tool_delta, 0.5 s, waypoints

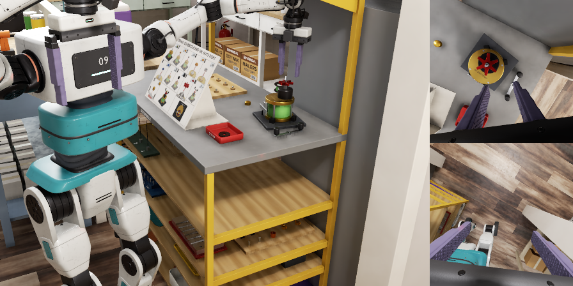R -263 337 976, 0 100 0, -67 0 -75, 128. L 275 513 1705, 0 100 1, 88 0 -48, 50. Base. Camera 727, 0 43 91, 100 -1 0

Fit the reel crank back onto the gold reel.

R500500500 L445532583500500541484 B500500500
